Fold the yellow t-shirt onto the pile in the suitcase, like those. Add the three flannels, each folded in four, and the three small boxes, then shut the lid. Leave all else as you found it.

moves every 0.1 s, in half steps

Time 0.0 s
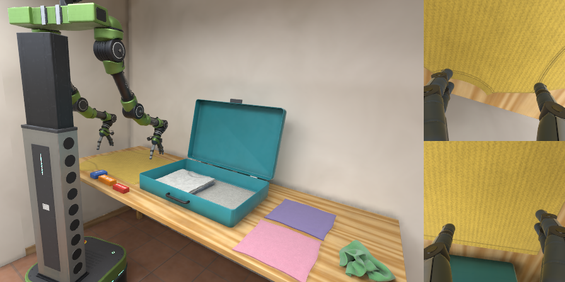C513 R401634684500600500532500595126t500425646i512574647m488574647e377547626 L288634724500600500468500405126t500575645i512426647m488426647e270546663

R499498498 L499498498
R507496496501504497500
R519492496503508494500
R534486494509518488500
R544482493513526483500
R551478489515532478500
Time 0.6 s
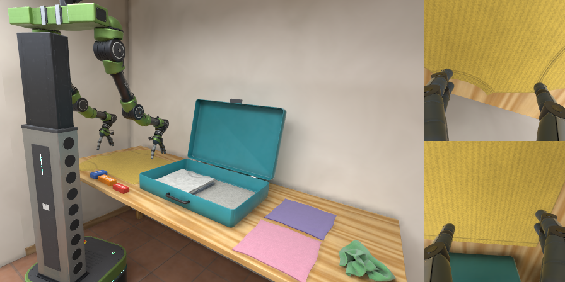C513 R405633684505600503539495592126t500425646i512574647m488574647e378548623 L287634724500600500468500405126t500575645i512426647m488426647e270546663

R556476488516534477500
R559474486517536474500
R559472486518538476500
R559470482516538477500
R558466480516538477500
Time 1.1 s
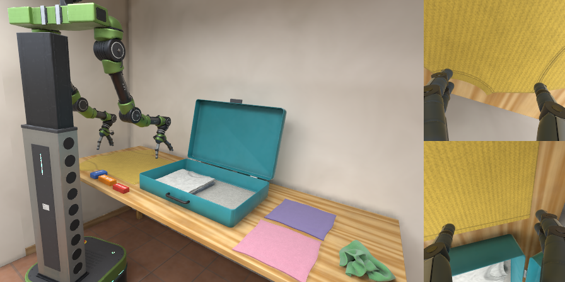C513 R417628682523597510558478578126t500425646i512574647m488574647e376552614 L287634724500600500468500405126t500575645i512426647m488426647e270546663

R556464477516538477500
R554462473516538477500
R552458470516540479500
R551458468516540479500
R550454466517540481500
